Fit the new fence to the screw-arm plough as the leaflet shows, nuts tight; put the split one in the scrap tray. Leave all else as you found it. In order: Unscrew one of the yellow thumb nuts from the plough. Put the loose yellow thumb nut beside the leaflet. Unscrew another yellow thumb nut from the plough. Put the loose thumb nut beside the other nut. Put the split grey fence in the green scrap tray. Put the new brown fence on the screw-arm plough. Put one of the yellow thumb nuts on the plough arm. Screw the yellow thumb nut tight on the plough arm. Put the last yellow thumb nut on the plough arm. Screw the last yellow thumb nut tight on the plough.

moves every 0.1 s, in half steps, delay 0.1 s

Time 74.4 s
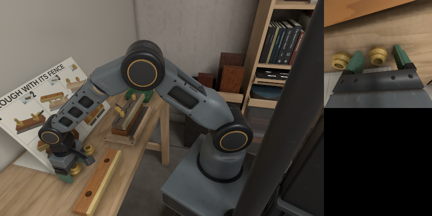C536 R423642357500600499475499403076e493546357

R501410503506488499500
R501388503509476497500
R505378508517462492500
R510380521522452488500
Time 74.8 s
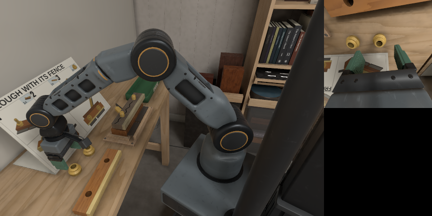C536 R424620358502600507492507401076e500539356

R526390545523446486500
R543410570522446484500
R558442595522446481500
R567470607521448478500
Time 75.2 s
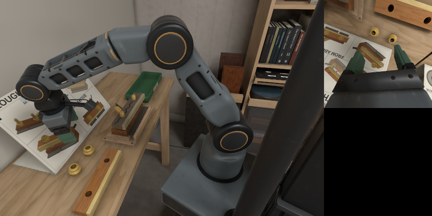C536 R432601371506597525532522408076e510532358

R571490612521448475500
R572496613519448474500
R572498613518450471500
R572498613518452469500
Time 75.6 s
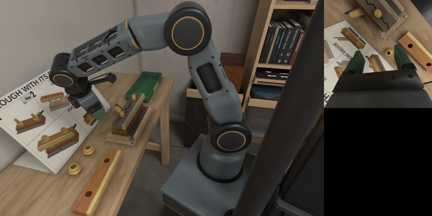C536 R449599398511589543571523434076e520526363

R572500613519452467500
R572500613518452464500
R572504613517454463500
R564522601516460465500
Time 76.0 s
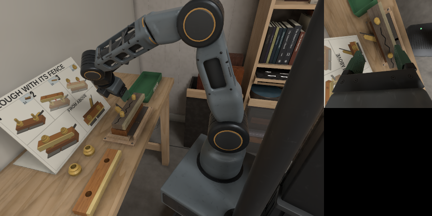C536 R462600419515581557591511461076e527524366

R548560574512472474500
R528588544508484484500
R513590520
R504572505501498498500
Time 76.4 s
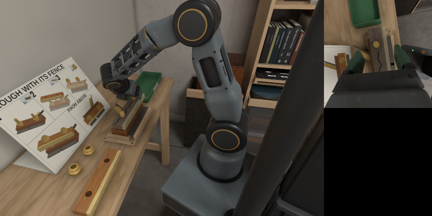C536 R469615430517575564597500474076e522527371

R503550499
R501532498
R501516498
R500506500
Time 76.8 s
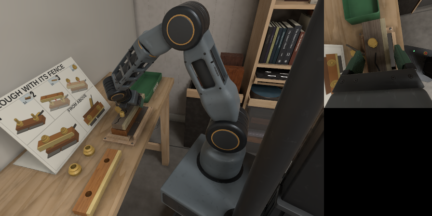C536 R469622430517575564597500474076e518529373

hold
hold
hold
R500500500500500500464
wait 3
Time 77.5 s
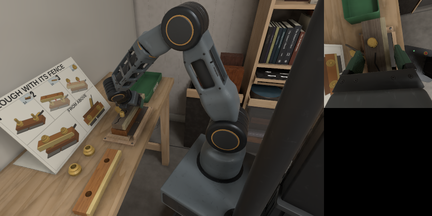C536 R469622430517575564597500474062e518529373

hold
hold
hold
hold
R500492500
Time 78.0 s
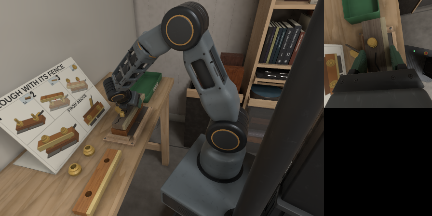C536 R469622430517575564597500474056e518529373

R500474500
R500458500
R500448500
R501442503
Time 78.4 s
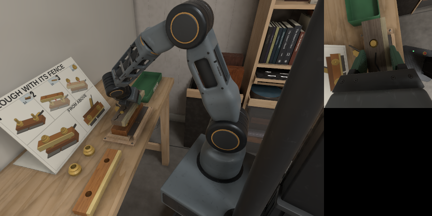C536 R469615430517575564597500474056e522527371

R501432513
R503436535
R506458575
R511480609
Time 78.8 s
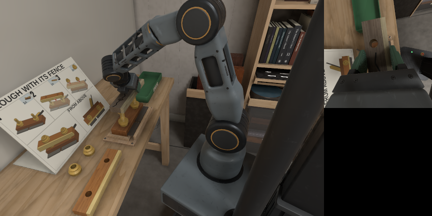C536 R470603438517575564597500474056e526525371

R512494622
R514498623500498500500
R513500625
R513500625
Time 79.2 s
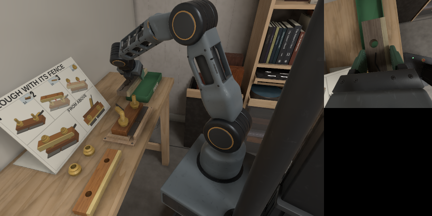C536 R473602468517575563597500475056e522530383

R511500624
R511502624
R513504625
R513516620
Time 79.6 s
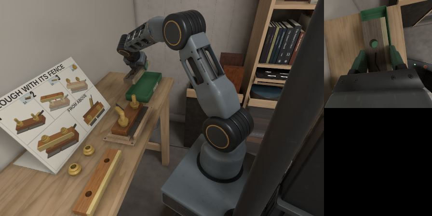C536 R475602491517575563597499475056e518539398

R511540609
R508566591
R504588560
R502590530
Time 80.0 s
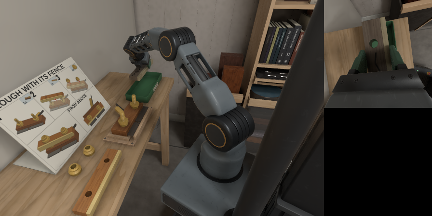C536 R477617511517575564597500475056e514554412

R501572510
R499546502
R499520497
R499508497
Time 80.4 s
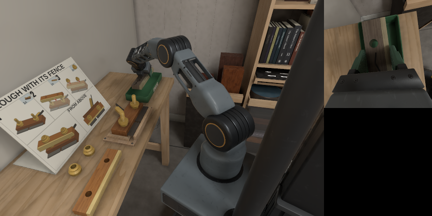C536 R477626512517575564597500475056e513559414

hold
hold
hold
R506520499
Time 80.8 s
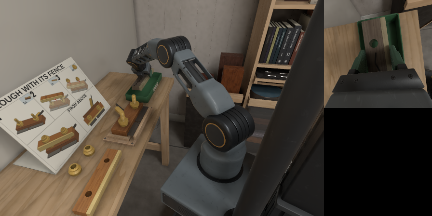C536 R477626512517575564597500475056e513559414

R512540500
R510552499
R504550498
R501540498
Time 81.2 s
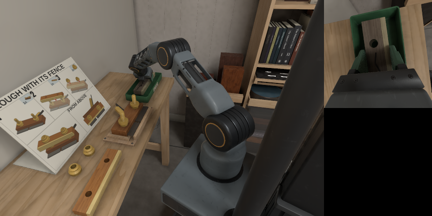C536 R479636512517575564597500475056e513563416

R500526500
R500510500
hold
hold
